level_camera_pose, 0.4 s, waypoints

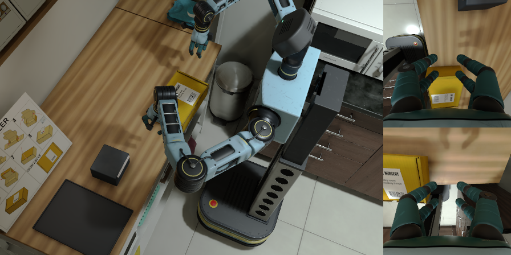R 139 1350 1220, 0 100 -1, 40 1 92, 35, tips 19 -26 132, 19 25 132, -19 25 131, -19 -25 131. L -27 1348 824, -12 99 6, -89 -14 43, 34, tips 18 25 131, 19 -25 132, -19 -25 131, -19 25 131. Base. Camera 1520, 7 85 52, 100 -8 0
R535838555500600499540501592035t500500500i500500500m500500500r500500500 L493837456488599506411486543034t500500500i500500500m500500500r500500500 B500500500

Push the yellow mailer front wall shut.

R538839547500600500541500591059t500485499i500515499m500515500r500485500
